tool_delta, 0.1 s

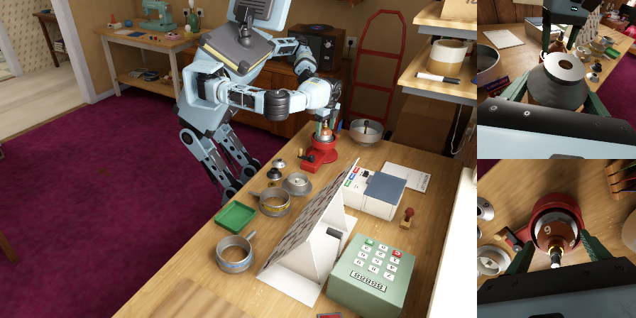R 365 790 1320, 0 100 0, 78 0 63, 83. L 346 765 1498, 8 33 -94, -100 -1 -9, 85. Base. Camera 1687, -2 58 81, 100 3 0

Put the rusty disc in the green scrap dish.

R500500500500500500473 L500500499500500500485 B500500500
